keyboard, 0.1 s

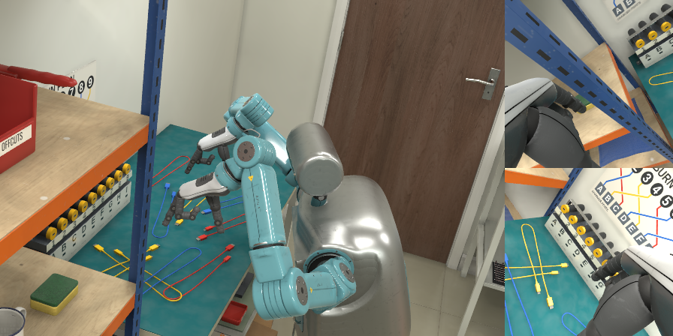R 6 873 1636, 0 100 0, -100 0 1, 72, tips 15 -12 123, 16 105 124, 6 44 74. L -15 787 1231, 0 100 0, 100 0 -1, 72, tips 15 12 123, 16 -105 124, 6 -44 74. Base. Camera 1938, 7 46 89, 99 -14 0

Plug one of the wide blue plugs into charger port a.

B 10 2 1.7
